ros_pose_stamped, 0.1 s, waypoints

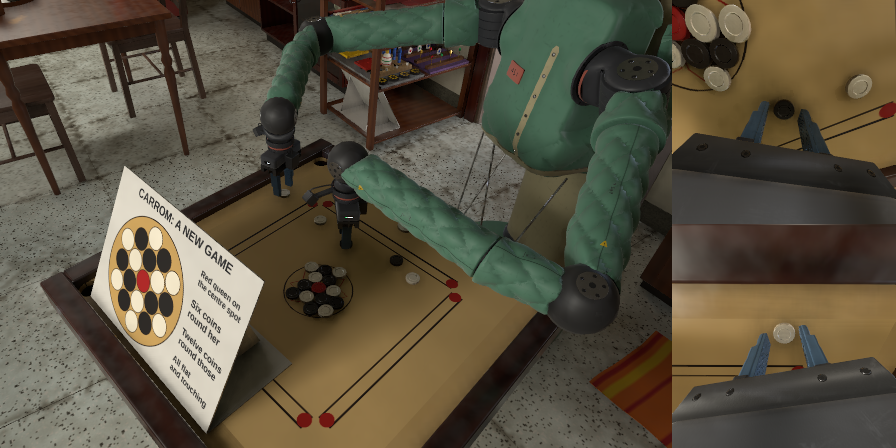R 795 -97 27, 0 0 -100, -81 -59 0, 42. L 721 143 29, 1 0 -100, -31 -95 0, 42. Base. Camera 1083 917 819, -30 -69 -66, -92 38 2
right_pose: {position: {x: 0.7952, y: -0.0967, z: 0.0269}, orientation: {x: -0.892, y: 0.451, z: 0.001, w: 0.001}}
right_gripper: {position: 0.0416}
left_pose: {position: {x: 0.7215, y: 0.1435, z: 0.0295}, orientation: {x: -0.988, y: 0.156, z: -0.003, w: 0.001}}
left_gripper: {position: 0.0416}
base: {forward: 0.0000, left: 0.0000, turn_left: 0.000}

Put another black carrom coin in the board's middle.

right_pose: {position: {x: 0.7950, y: -0.0960, z: 0.0278}, orientation: {x: -0.891, y: 0.455, z: 0.002, w: -0.001}}
right_gripper: {position: 0.0411}
left_pose: {position: {x: 0.7199, y: 0.1417, z: 0.0282}, orientation: {x: -0.988, y: 0.153, z: -0.002, w: -0.001}}
